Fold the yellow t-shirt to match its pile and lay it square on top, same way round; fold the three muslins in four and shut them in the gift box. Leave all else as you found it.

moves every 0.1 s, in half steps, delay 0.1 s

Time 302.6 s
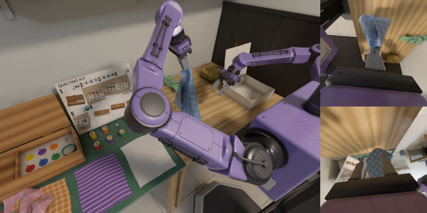C542 R578638432437566460554501416044e692585433 L528580401537591518456500590001e493562315

R508464479477500533500 L561436487510508479500
R504474483484500524500 L545456491
L526474495503504492500
R500494496497500506500 L510490499
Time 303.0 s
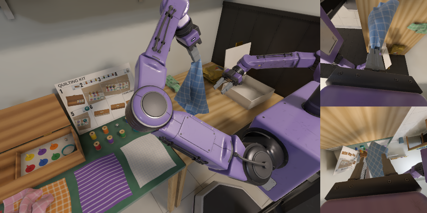C542 R580632429427550453554500416044e699590430 L538570399547586521460500592001e494560314

L502498500500502498500
hold
R500500500 L500500500
hold
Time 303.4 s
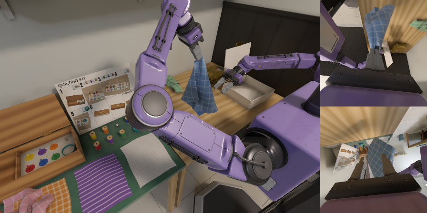C542 R579631428426547452554500416044e699591430 L539569399549585521461500592001e495560315

hold
hold
hold
hold
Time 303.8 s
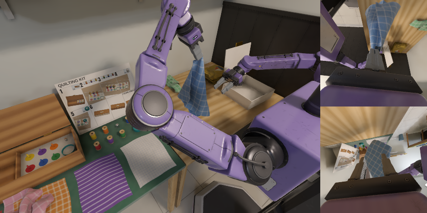C542 R579631428426547452554500416044e699591430 L539569399549585521461500592001e495560315

hold
hold
hold
hold
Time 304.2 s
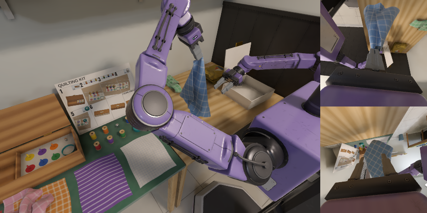C542 R579631428426547452554500416044e699591430 L539569399549585521461500592001e495560315

hold
hold
hold
hold
